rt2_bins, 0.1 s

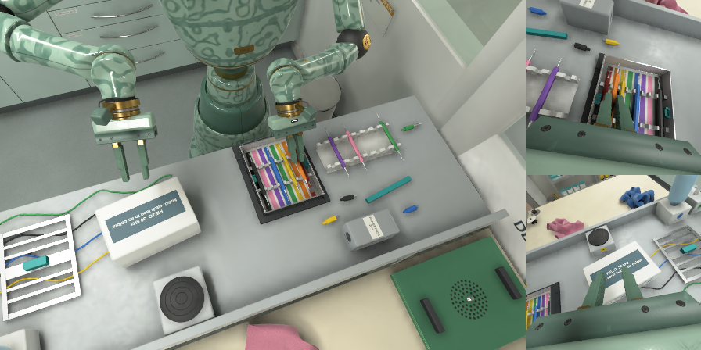R 496 -347 1078, 73 -12 -67, -16 -99 0, 30. L 494 37 935, 67 1 -74, 2 -100 0, 8. Base. Camera 872 -238 1760, -39 19 -90, 32 94 6

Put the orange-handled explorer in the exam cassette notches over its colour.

0 128 128 128 128 128 128 186 128 128 126 128 128 128 254 128 128 128
